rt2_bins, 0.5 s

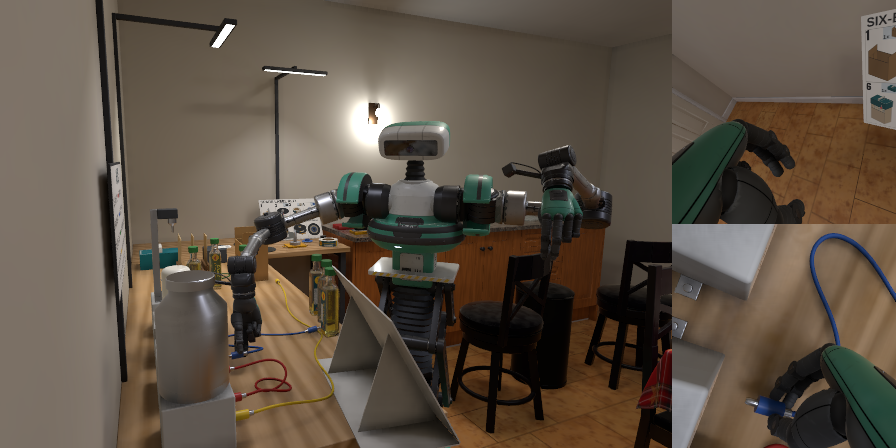R 552 -334 53, 58 37 -73, -65 -33 -69, 10, tips 15 34 124, 24 59 125, 6 59 125, -10 43 56, -22 42 51. L 445 374 355, 0 0 -100, -100 -3 0, 32, tips 15 -23 124, 24 -70 125, 6 -70 125, -10 -40 66, -22 -40 60. Base. Camera 1472 284 547, -92 -36 -15, -36 93 1

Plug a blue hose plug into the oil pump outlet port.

0 144 111 125 124 124 135 255 128 128 128 128 128 128 128 128 128 128 128 128 128 128 128 128 128 128 128 128 128 170 128 128 128 128 128 128 128 128 128 128 128 128 128 128 128 128 128 128
